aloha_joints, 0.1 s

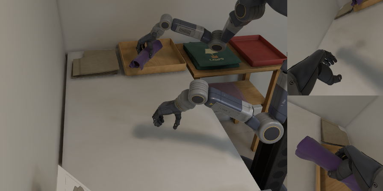R joints 73 40 -54 81 24 -70 15, 498 -516 113, 0 0 -100, 85 -53 -1, 40, tips 17 14 125, 21 70 126, 4 68 125, -13 67 122, -28 65 109. L joints 20 26 -30 93 31 -82 -26, 514 102 121, 0 0 -100, -73 68 0, 45, tips 15 -17 125, 21 -77 125, 4 -77 125, -13 -77 122, -28 -80 109. Torso joints 622. Base. Camera 778 988 912, -15 -80 -58, -98 18 0
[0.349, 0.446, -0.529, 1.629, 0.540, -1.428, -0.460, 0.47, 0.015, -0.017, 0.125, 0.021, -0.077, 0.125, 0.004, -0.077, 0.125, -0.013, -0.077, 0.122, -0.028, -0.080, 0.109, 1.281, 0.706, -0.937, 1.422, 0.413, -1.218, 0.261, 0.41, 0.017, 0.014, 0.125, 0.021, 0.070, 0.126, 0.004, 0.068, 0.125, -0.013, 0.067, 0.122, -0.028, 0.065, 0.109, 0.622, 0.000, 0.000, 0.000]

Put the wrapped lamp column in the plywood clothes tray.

[0.350, 0.445, -0.529, 1.629, 0.540, -1.428, -0.460, 0.46, 0.015, -0.017, 0.124, 0.021, -0.077, 0.125, 0.004, -0.077, 0.125, -0.013, -0.077, 0.122, -0.028, -0.079, 0.109, 1.313, 0.763, -0.900, 1.313, 0.452, -1.170, 0.232, 0.26, 0.017, 0.036, 0.121, 0.020, 0.059, 0.123, 0.005, 0.062, 0.123, -0.013, 0.063, 0.122, -0.028, 0.064, 0.109, 0.622, 0.000, 0.000, 0.000]
